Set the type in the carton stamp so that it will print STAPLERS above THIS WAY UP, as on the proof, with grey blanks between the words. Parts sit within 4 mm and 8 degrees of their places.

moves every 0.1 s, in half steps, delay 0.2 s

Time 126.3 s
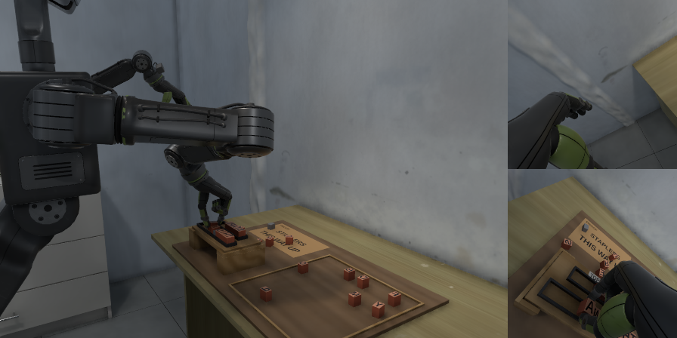C512 R471596504495600495585507552009t515529624i515561625m507545563r490542556l478542551e497527434 L429532605500600500420500441096t515512623i521394624m504394625r487393622l472396602e340516584

R496502494509500488500
hold
hold
hold
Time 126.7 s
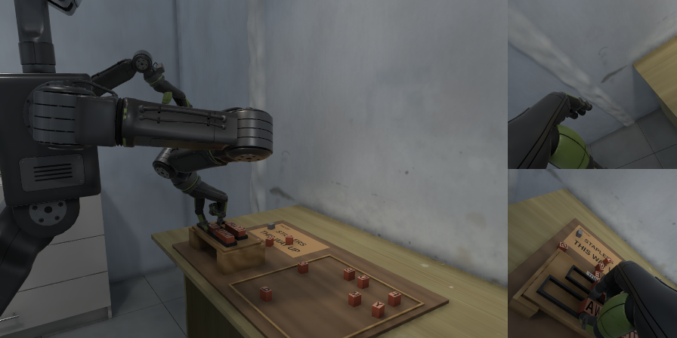C512 R470598503507600503585493552009t515530624i515561625m507545563r490542556l478542551e496529435 L429532605500600500420500441096t515512623i521394624m504394625r487393622l472396602e341516584

Rt500506499i501495499
Rt500499500i500499500
R499500497t500498500i500502500
Rt500496500i500504500
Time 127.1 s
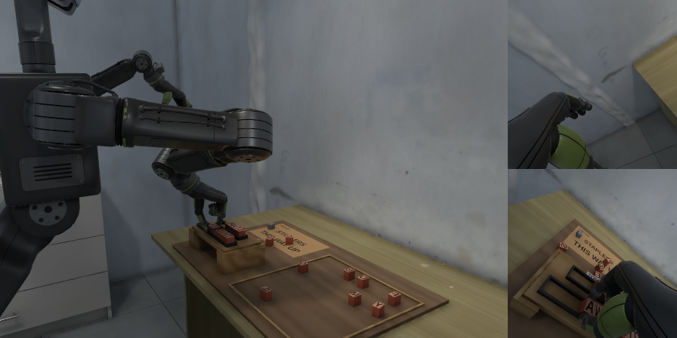C512 R470598503507600503585493552009t515530624i515562625m507545563r490542556l478542551e496529435 L429532605500600500420500441096t515512623i521394624m504394625r487393622l472396602e341516584

Rt500495500i500506500m500500502r500499502l500499501
Rt500495500i500506500m500498507r501497503l501498505
Rt500498500i500503500m500499506r500499506l500499503
Rm499500506r500499504l501498504
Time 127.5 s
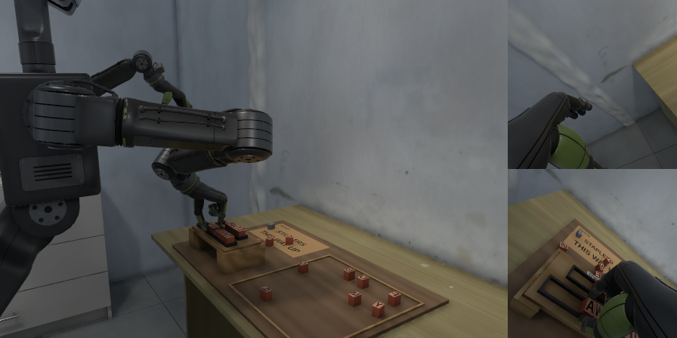C512 R470598503507600503585493552015t515526624i515566626m507545563r490542556l478542551e496529435 L429532605500600500420500441096t515512623i521394624m504394625r487393622l472396602e341516584

R499496497t500501500m499500505l501498503
R499494497m500499504r500500502
R501490498m500499503r500500502l500500502
R501484496r500500502
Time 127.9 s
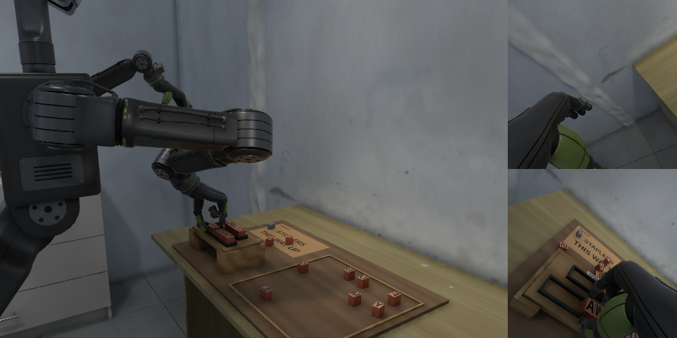C512 R470598503507600503585493552018t515523624i515569626m506544571r490540562l479539556e496529435 L429532605500600500420500441096t515512623i521394624m504394625r487393622l472396602e341516584

R500478496r500500502l500500501
R499476497r500500502l500500501
R504478495t500498500i500502500
R511482489
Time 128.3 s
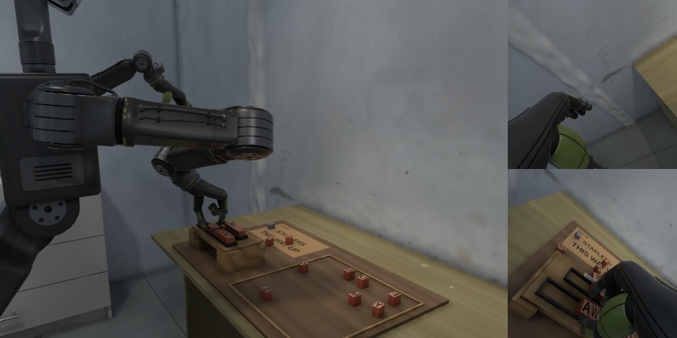C512 R470595503507600503585493552017t515524624i516569626m506543574r490540564l478539558e497527434 L429532605500600500420500441096t515512623i521394624m504394625r487393622l472396602e341516584

R524486477500498500500
R539492463e514478445
R556496448499496502500e513478419
R571500435499494502500e510478395
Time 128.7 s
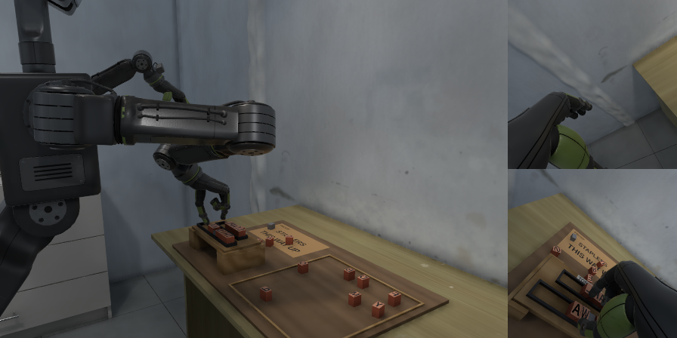C512 R473592501507600503585493553020t515522624i516571626m506543574r490540566l478539559e498525430 L429532605500600500420500441096t515512623i521394624m504394625r487393622l472396602e341516584

R583502426502494501500e501482379
R584506425502494501500e491484381
R583508426500494500500
R585512427500494500500
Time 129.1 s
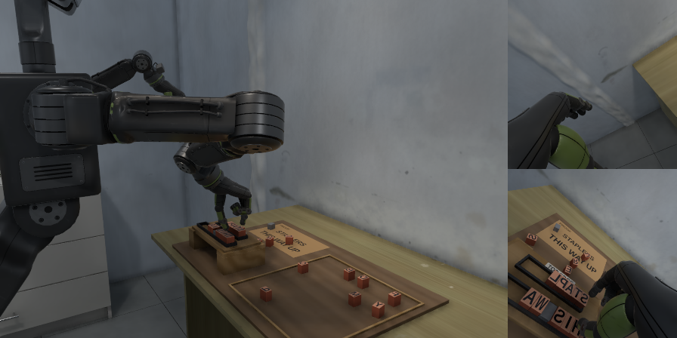C512 R488592488506600503583493556020t515522624i516571626m506543574r490540566l478539559e500520408 L429532605500600500420500441096t515512623i521394624m504394625r487393622l472396602e341516584

R585512427502494501500e469492405
R586516425502496501500e471492419
R586516425500496500500e468496430
R583518426500494500500e471498442
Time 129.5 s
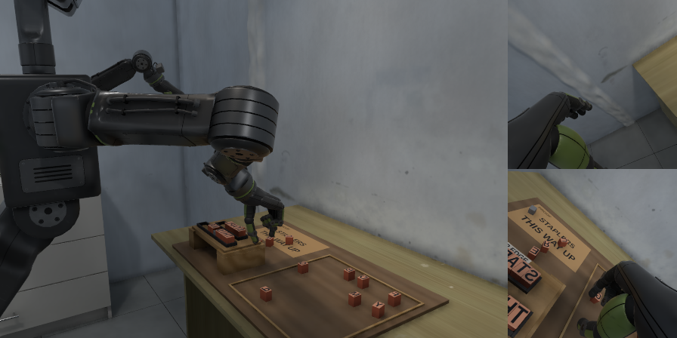C512 R507595472505600503580494559020t515522624i516571626m506543574r490540566l478539559e494518385 L429532605500600500420500441096t515512623i521394624m504394625r487393622l472396602e341517584

R585516427502494501500
R585518427502494501500e478504462
R585518427501494498500e485506473
R586518425501494498500e490506486
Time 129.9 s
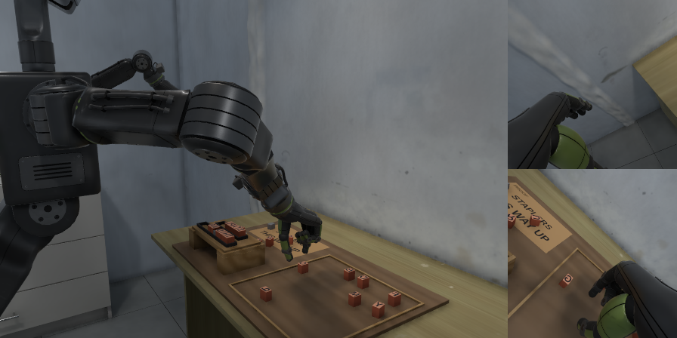C512 R525599455504600503578495563020t515522624i516571626m506543574r490540566l478539559e488517372 L429532605500600500420500441096t515512623i521394624m504394625r487393622l472396602e340516584

R584514429500494500500e496508494
R578514433498496499500e498516499
R572512439499496497500e499520502
R563510447501496498500e502528505
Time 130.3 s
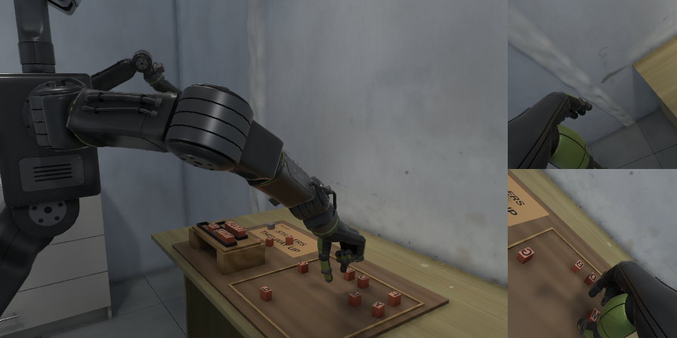C512 R546604437503600503575495566020t515522624i516571626m506543574r490540566l478539559e485519368 L429532605500600500420500441096t515512623i521394624m504394625r487393622l472396602e341517584

R550510457501496498500e504528508
R533510470e507520511
R520506482
hold
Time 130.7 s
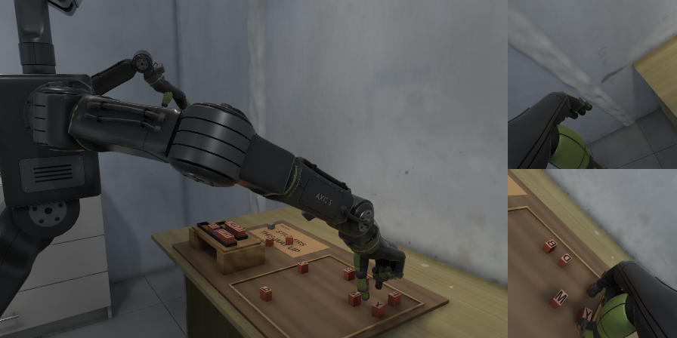C512 R558607427504600504573495568020t515522624i516571626m506543574r490540566l478539559e486524369 L429532605500600500420500441096t515512623i521394624m504394625r487393622l472396602e341516584

hold
R498496499
hold
hold
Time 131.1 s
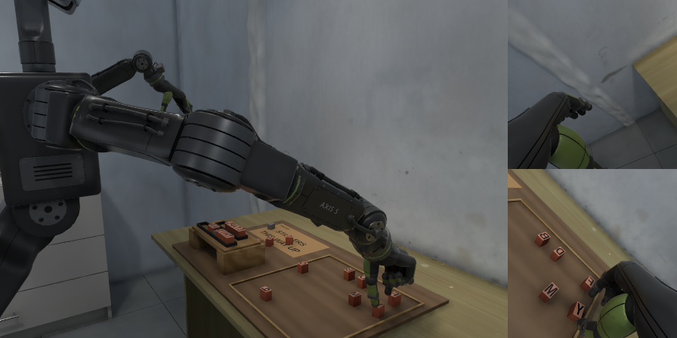C512 R560608425504600504573495569020t515522624i516571626m506543574r490540566l478539559e486525370 L429532605500600500420500441096t515512623i521394624m504394625r487393622l472396602e341516584

R495506502500496500500
R492514505497492501500
R492522504
R497528501t500506500i499495500
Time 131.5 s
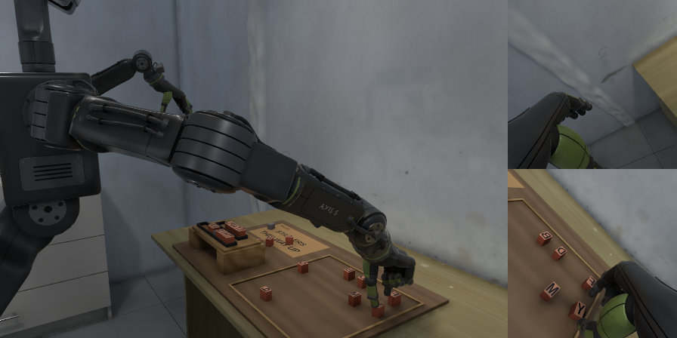C512 R560609425503600504571495570020t515522624i516571626m506543574r490540566l478539559e486526370 L429532605500600500420500440096t515512623i521394624m504394625r487393622l472396602e341516584

R498524499
R498510499i500494500
R498502499t500505500i500494500
Rt500504500i501494500
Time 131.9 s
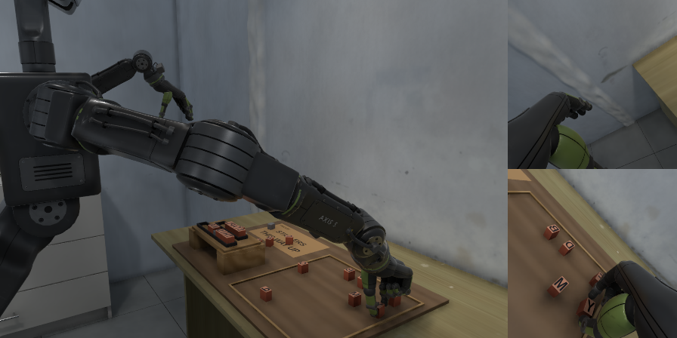C512 R559615426503600503570496571013t515527624i515567626m506543574r490540566l478539559e487529372 L429532605500600500420500441096t515512623i521394624m504394625r487393622l472396602e341516584

Rt500504500i501494500
Rt500502499i500496499
Rt501507498i501492497m500500498r500500498l501501499
Rt501510497i501489496m500500497r500500497l501501497
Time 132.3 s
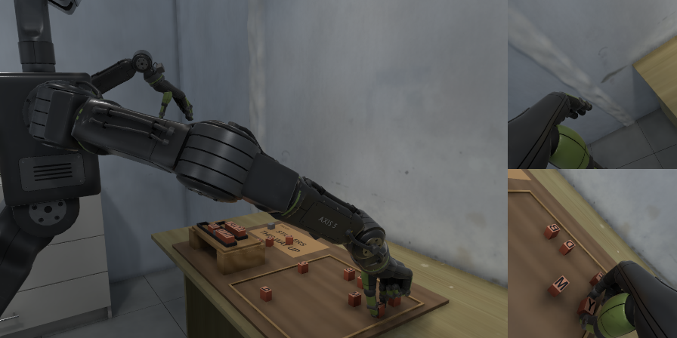C512 R559615426503600503570496571009t515529625i516563626m506543574r490540566l478539559e487529372 L429532605500600500420500441096t515512623i521394624m504394625r487393622l472396602e341516584

Rt501511497i501491497m500500497
Rt501512497i501490497m500500497r500500497l501500497
Rt501511497m500500497r500500497
R497496501m500500497l500500498
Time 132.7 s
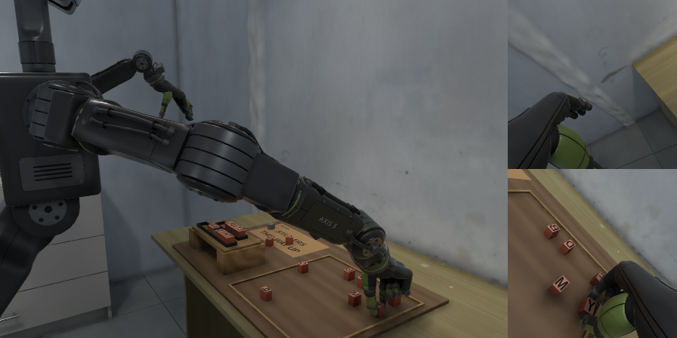C512 R559615426503600503570496571008t515530624i515562625m506543571r490540563l479540556e487529372 L429532605500600500420500441096t515512623i521394624m504394625r487393622l472396602e341516584

Rm500500497r500500497l500500498
hold
Rm500500497r500501497l500501498
hold
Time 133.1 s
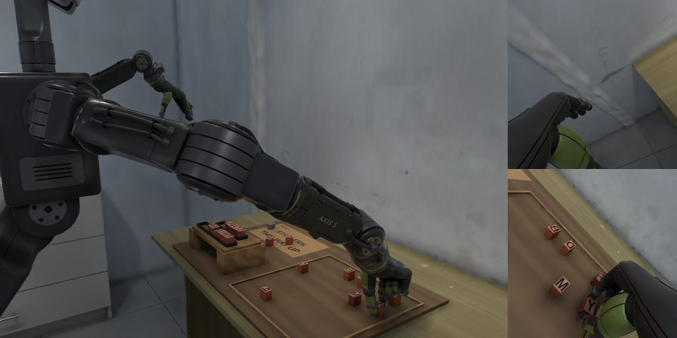C512 R559615426503600503570496571008t515530624i515562625m506544567r490540559l479540553e487529372 L429532605500600500420500441096t515512623i521394624m504394625r487393622l472396602e341516584

R499494497m500500497l500501498
R499486497
R498478499m500501498r500501499l500501499
R498472499
R494468504
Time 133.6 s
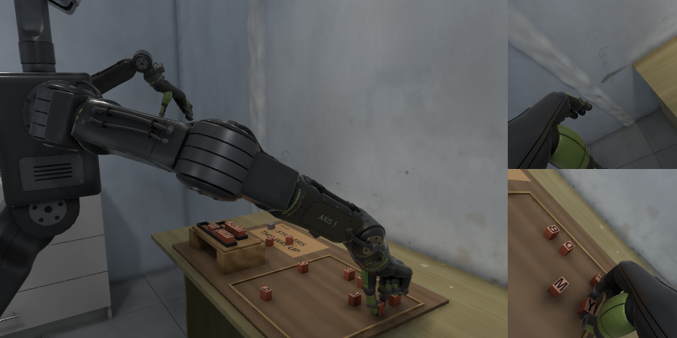C512 R559613426503600503570496571008t515530624i515562625m506544564r490541557l478541551e487528371 L429532605500600500420500441096t515512623i521394624m504394625r487393622l472396602e341516584

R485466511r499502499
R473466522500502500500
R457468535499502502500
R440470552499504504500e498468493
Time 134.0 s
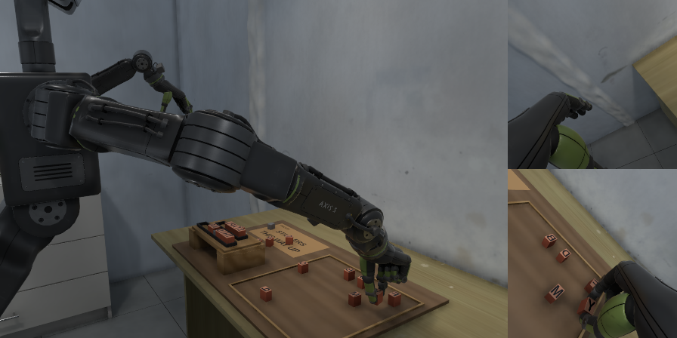C512 R558607427503600503570496571008t515530624i515562625m506545563r490542556l478542551e486525369 L429532605500600500420500441096t515512623i521394624m504394625r487393622l472396602e341516584

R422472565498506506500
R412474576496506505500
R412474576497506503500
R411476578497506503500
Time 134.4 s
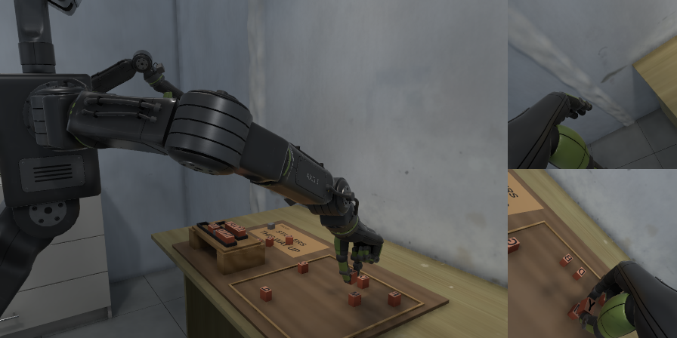C512 R546601438501600501572498569008t515530624i515562625m506545563r490543556l478542551e485519368 L429532605500600500420500441096t515512623i521394624m504394625r487393622l472396602e341517584

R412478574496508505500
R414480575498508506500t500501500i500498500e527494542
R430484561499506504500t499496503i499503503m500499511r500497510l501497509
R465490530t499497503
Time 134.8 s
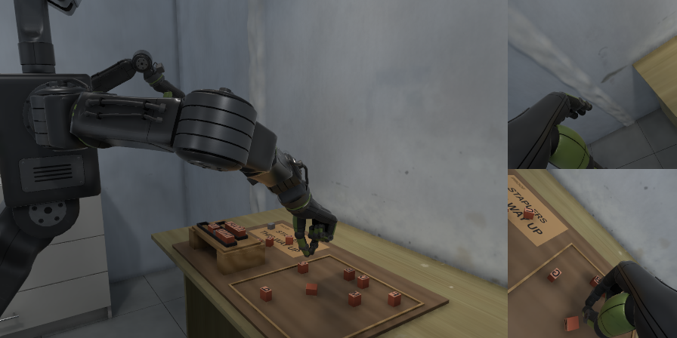C512 R527596455500600498576501565000t516539622i517553623m506545563r490543556l478542551e487519371 L429532605500600500420500441096t515512623i521394624m504394625r487393622l472396602e341517584

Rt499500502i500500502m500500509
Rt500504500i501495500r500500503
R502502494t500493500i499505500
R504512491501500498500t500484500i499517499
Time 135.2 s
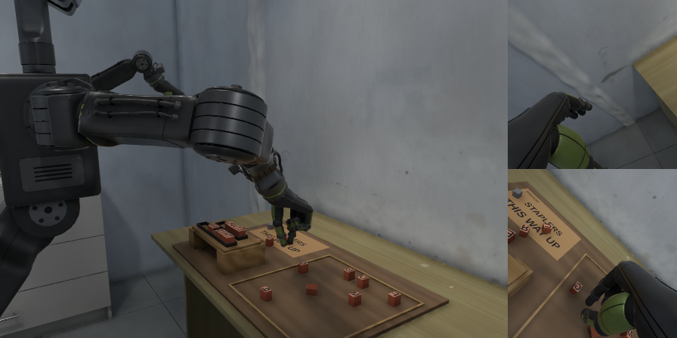C512 R518594463498600498578503563000t515537625i516556626m506543573r490540565l479538559e491518377 L429532605500600500420500441096t515512623i521394624m504394625r487393622l472396602e341517584

R511522483503500497500
R520530469504498495500
R527534457506496496500
R531536452506498496500
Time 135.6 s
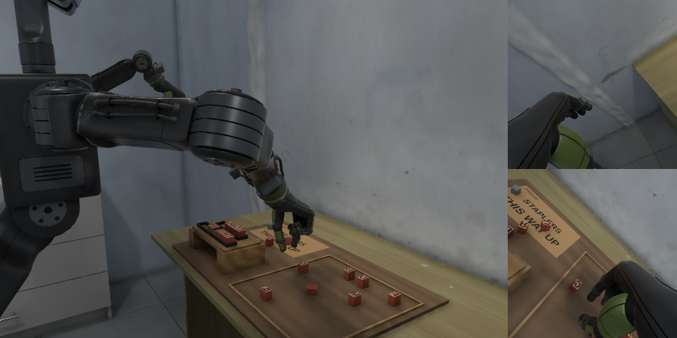C512 R520597461500600499577501563017t515524625i516569625m506544574r490540566l479539560e489520374 L429532605500600500420500441096t515512623i521394624m504394625r487393622l472396602e341517584

R529536456506498496500
R520532469
R511522483503498497500
R503508493
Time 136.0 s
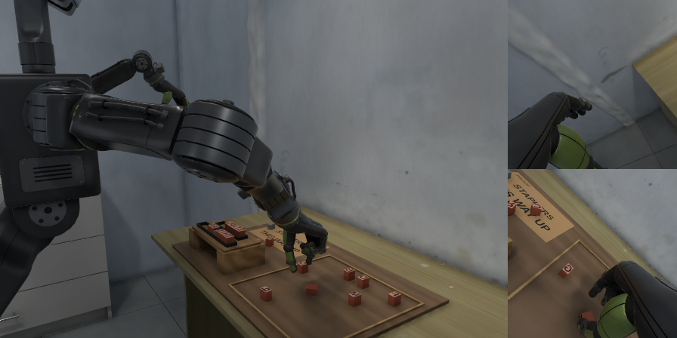C512 R526605452502600502576497565020t515522625i515571625m506544574r490540566l479539560e486523369 L429532605500600500420500441096t515512623i521394624m504394625r487393622l472396602e341517584

R499500497
hold
hold
R500500500495496496500
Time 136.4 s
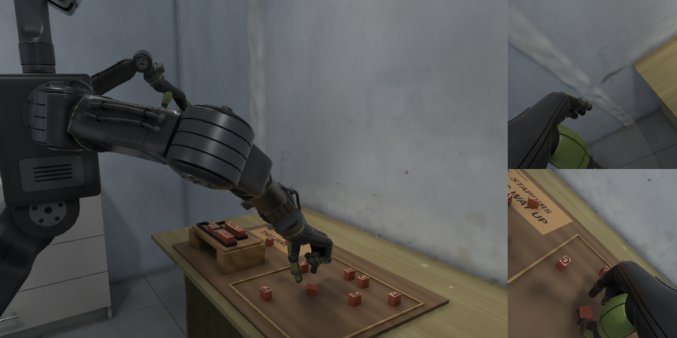C512 R527608450504600504575495565020t515522625i515571625m506544574r490540566l479539560e485524368 L429532605500600500420500441096t515512623i521394624m504394625r487393622l472396602e341517584

R500502500490492492500
R498502499484484485500
R497502501477476476500e511492515
R497504501471466468500
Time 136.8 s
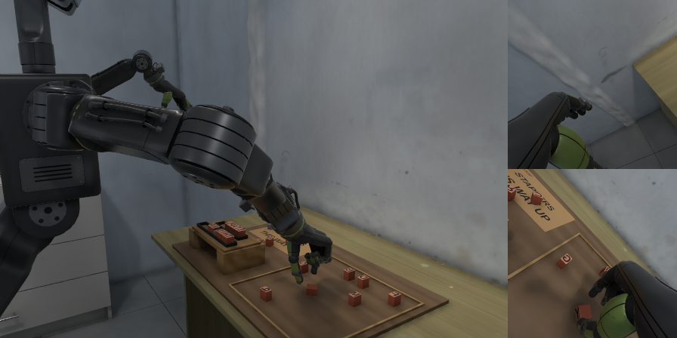C512 R527608450508600499572495569020t515522625i515571625m506544574r490540566l479539560e486524369 L429532605500600500420500441096t515512623i521394624m504394625r487393622l472396602e341517584

R496506499466460460500
R495510496468456454500
R496510494473456452500
R498508495480464456500
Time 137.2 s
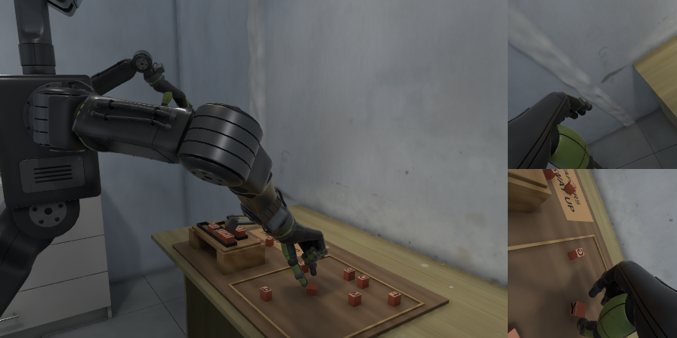C512 R528609450536592482550497587020t515522625i515571625m506544574r490540566l479539560e488524373 L429532605500600500420500441096t515512623i521394624m504394625r487393622l472396602e341517584

R498508495485472465500
R499506497492480476500
R499502497496486483500
R499500497
